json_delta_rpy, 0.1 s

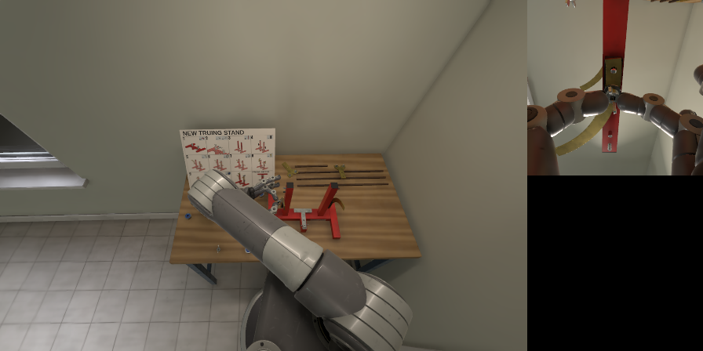R 437 209 148, 24 -97 0, 97 24 0, 8, tips 0 -19 158, 30 94 176, 0 12 161, -30 94 177. Base. Camera 9 172 980, 54 12 -83, 22 -98 0

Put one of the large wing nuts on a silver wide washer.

{"arm": {"position": {"x": -0.8, "y": 3.6, "z": -0.1}, "grip": 0.12, "thumb": {"thumb_x": 0.0, "thumb_y": -1.5, "thumb_z": -0.1}, "index": {"index_x": 0.0, "index_y": 2.0, "index_z": -1.0}, "middle": {"middle_x": 0.0, "middle_y": 2.5, "middle_z": -0.1}, "ring": {"ring_x": 0.0, "ring_y": 2.1, "ring_z": -1.0}}}
